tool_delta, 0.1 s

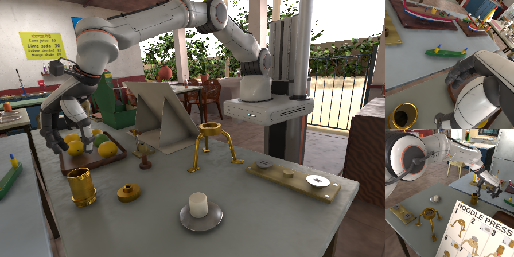R -351 186 513, 0 100 -1, -96 0 26, 72, tips 21 20 176, 34 113 178, 9 113 178, -14 57 93, -30 55 84. Base. Camera 1115, -3 30 95, 100 9 0

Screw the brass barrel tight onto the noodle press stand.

R531469498500500491501t500500500i500500500m500500500r500501499l500500500
